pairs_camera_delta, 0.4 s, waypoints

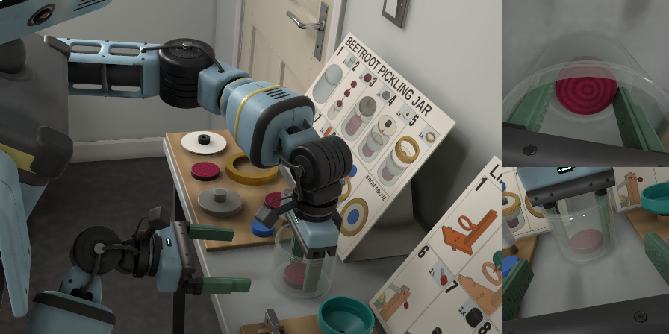R -27 142 969, 94 9 32, 23 53 -82, 110. L 86 170 1026, -8 85 52, -25 -53 81, 58. Base. Camera 690, 8 -85 -52

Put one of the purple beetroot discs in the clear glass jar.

R: position x=+0 y=+0 z=+0 | L: position x=+2 y=-22 z=-13 rotation rx=-0.3 ry=+0.0 rz=-0.1 grip=+1 | base forward=+0 left=+0 turn_left=+0.0
